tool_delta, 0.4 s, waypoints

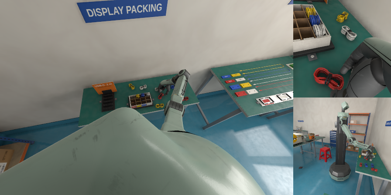R 154 782 529, -11 94 -31, -83 8 55, 25, tips 20 26 149, 20 87 150, 8 53 89, -14 49 80. Base. Head 56 59. Camera 1597, 0 85 52, 100 0 0

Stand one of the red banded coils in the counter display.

R501501509500503501491t500507500i501494500m500500500r500500500 B500500500 E500500
